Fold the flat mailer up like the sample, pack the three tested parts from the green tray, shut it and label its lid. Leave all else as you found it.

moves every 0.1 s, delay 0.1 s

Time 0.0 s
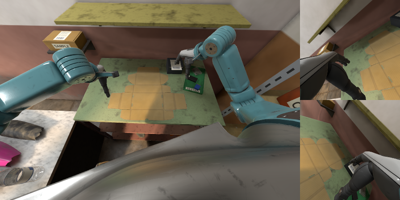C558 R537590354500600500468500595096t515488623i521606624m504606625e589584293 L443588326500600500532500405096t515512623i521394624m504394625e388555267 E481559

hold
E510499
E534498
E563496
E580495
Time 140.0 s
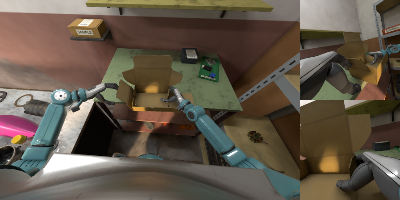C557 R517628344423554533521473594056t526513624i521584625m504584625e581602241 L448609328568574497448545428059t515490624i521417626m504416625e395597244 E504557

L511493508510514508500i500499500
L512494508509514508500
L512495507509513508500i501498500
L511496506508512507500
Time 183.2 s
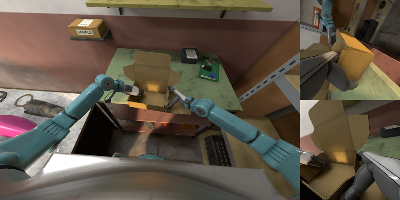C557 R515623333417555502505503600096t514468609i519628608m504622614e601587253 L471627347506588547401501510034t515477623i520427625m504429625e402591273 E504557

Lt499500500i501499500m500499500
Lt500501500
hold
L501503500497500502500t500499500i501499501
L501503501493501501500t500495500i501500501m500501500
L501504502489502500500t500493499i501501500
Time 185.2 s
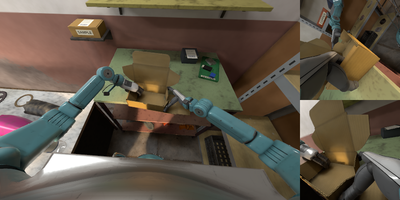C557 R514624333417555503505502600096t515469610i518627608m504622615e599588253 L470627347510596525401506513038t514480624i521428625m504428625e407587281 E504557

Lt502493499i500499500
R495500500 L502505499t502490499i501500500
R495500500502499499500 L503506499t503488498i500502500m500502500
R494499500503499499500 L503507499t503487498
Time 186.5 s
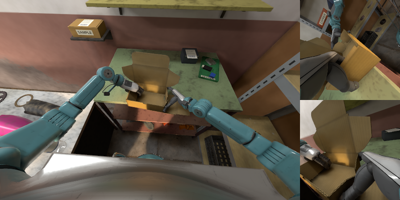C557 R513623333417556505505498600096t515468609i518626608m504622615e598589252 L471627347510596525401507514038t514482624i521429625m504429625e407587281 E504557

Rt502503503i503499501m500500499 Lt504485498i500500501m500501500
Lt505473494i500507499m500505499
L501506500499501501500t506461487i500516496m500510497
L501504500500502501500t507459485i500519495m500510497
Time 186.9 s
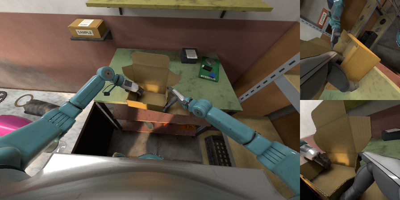C557 R513623333417556505505498600096t515468610i518627608m504622614e598589252 L471627347510596525401507514035t514480624i521429624m504431624e407587282 E504557

R495500501 L503502499500502501500t506460485i500518495m500510497
Rt503505503i501500501 L505500498499502501500t506463485m500508498
L505498498499502501500t506465484i499508498m500506499
L505497498500502501500t504468485i499511496m500506499
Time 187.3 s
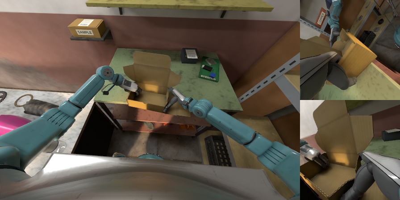C557 R513622333417556505505498600096t515466609i519627608m504622614e599589252 L469628348508597525401504515009t515467622i521445621m504442621e407586282 E504557

L505497498t504469486i499511496m500505500
Rt504507505i500499501 L504498498t504469485i500512495m501505499
L503498499500501500500t505468485
L503498499
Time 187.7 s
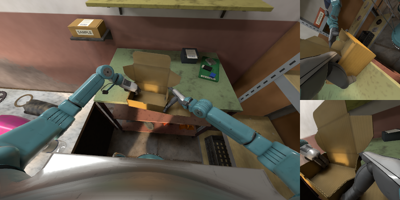C557 R513622333417556505504497600096t515466609i518628608m504622614e599589251 L468628348507597525401503516004t515465623i520447621m504445622e407586282 E504557

L503497499500500500500m500504498
L502497499500500501500
L502498499
L502498499
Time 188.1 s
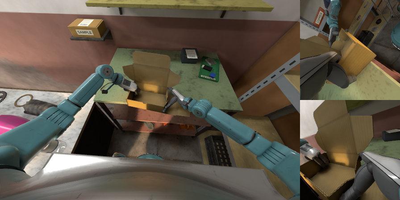C557 R512622333417556505504497600096t516466609i518628608m504622614e598589252 L467627348505597525401501516004t515465623i522447621m505445622e406586283 E504557

hold
hold
hold
L503499499501501500500t504471487i498510496
L503499498503501499500t503478491i498505498m500501499
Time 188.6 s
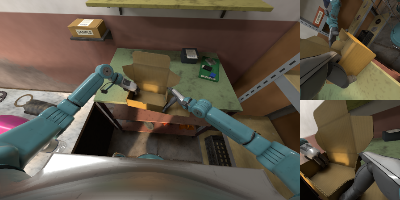C557 R512623333418556505504497600096t516467610i518629608m504622614e598589252 L467627348505597525401501516004t515465623i521447622m505445622e406585283 E504557

L503500497508500498500t503483494i499502499m499500500
L503501497514500498500t502486495i500501500m500499501
L502502496517500498500t502488496i500499500
L502502496518500497500t502489497i500498501m500499500
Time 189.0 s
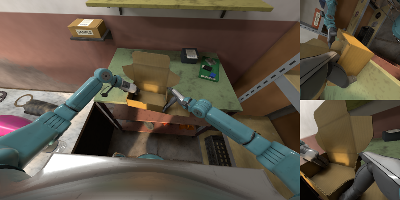C557 R512623333418556505504497600096t516467610i518629608m504622614e598589252 L467628348507591542401500516006t515466623i520446622m504443623e402588276 E504557

L501503497519500497500t502490497i500497501m500498500
L501503497519500497500t502491497m500498501
L501504497518500498500t501489497i500499502m500501501
L501505497516500498500
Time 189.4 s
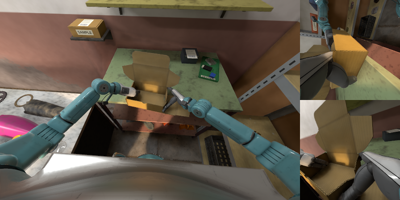C557 R512623333418556505504497600096t516467610i518629608m504622614e598589252 L467627349510576564401500516008t517467624i520445622m504442624e398592267 E504557

Ri500498501 L501506497511500499500t499489497
L500508497507500499500t499489497i501498501
Rt504504502
hold
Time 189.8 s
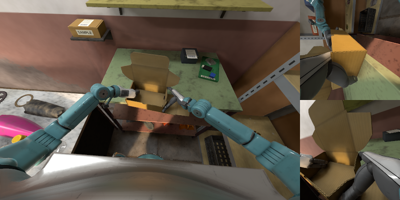C557 R512623333418557505504496600096t515468610i519627609m504622614e598589252 L467626349510571570401500515007t517467624i521446623m504444624e397593264 E504557

Lt499490497
L501510498
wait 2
L501510498
L501511498504501500500
L502513498
L502514498505501499500
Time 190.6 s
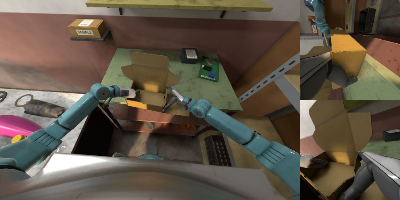C557 R512623333418557505504497600096t516468610i518627609m504622614e598589252 L467626349510571570401499515007t518467624i521446623m504444624e397593264 E504557

L502515497
L501516497
hold
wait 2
L502516498
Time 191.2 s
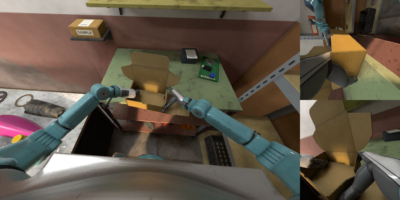C557 R512623333418557505504497600096t516468610i518627609m504622614e598589252 L467626349510571570401500515008t518467624i521446623m504444624e397593264 E504557

L502517498506501499500
L501517497
L501518497
L501519497507501499500
hold
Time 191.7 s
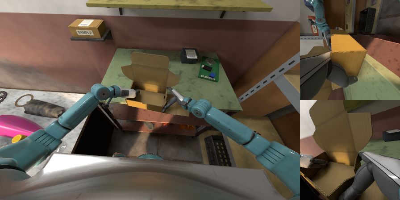C557 R512623333418557505504497600096t516468610i518627609m504622614e598589252 L467626349510570570401500515008t518467624i521446622m504444624e397593264 E504557

hold
hold
L502519498t498490497i500497501m500499500
Lt498491497e504507488
L502519500
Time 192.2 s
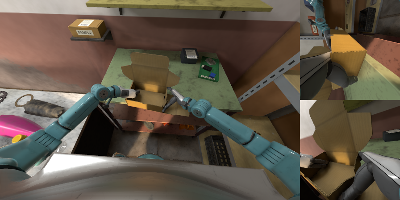C557 R512623333418557505504496600096t516468610i518627609m504622614e598589252 L467626349510570571401500515008t518467624i521446622m504443624e397593264 E504557

L502520502
L503520503t498492498i500497502
L503520504t498492498
Rt502504503 Li500497501
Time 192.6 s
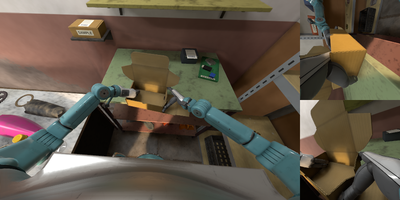C557 R512623333418556505504497600096t517468610i518627609m504622614e598589253 L467627350510571570401499515008t518467624i521445623m504443624e398594265 E504557

L503520503
Rt500504503 Lt497493498
hold
hold
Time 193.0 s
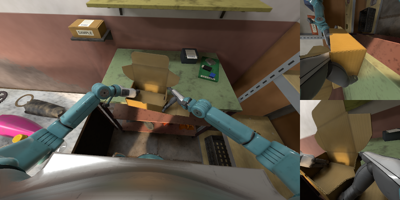C557 R512623333417556505504497600096t517468611i517627608m504622614e598589253 L467627350510571570401499515009t519466624i521442624m504443624e398593265 E504557

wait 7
Rt499504502i502499501
hold
hold
L503519502507501499500t497490497i500502500m500501500
R498501503 L503517502t497488496i500503499
